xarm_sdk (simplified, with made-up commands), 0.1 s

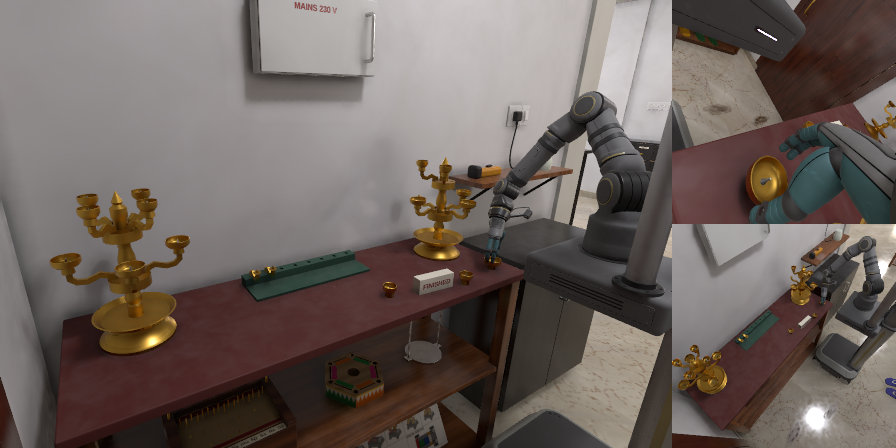R 346 67 46, 0 0 -100, -39 92 0, 65, tips 12 0 104, 20 78 105, 5 78 105. Base. Camera -348 1089 523, 80 -50 -32, -53 -85 1
arm.set_servo_cartesian([346.1, 67.4, 45.9, 179.9, 0.1, -157.2])
arm.set_gripper_position(691)
arm.move_thumb(12.3, 0.0, 104.3)
arm.move_index(20.0, 78.1, 105.2)
arm.move_middle(5.2, 78.1, 105.3)
base.move(0.0, 0.0, 0.0)

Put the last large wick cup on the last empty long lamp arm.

arm.set_servo_cartesian([347.2, 66.2, 31.6, 179.9, 0.1, -156.8])
arm.set_gripper_position(630)
arm.move_thumb(12.3, 3.0, 104.3)
arm.move_index(20.0, 76.1, 105.2)
arm.move_middle(5.2, 76.3, 105.3)
base.move(0.0, -0.3, 0.0)
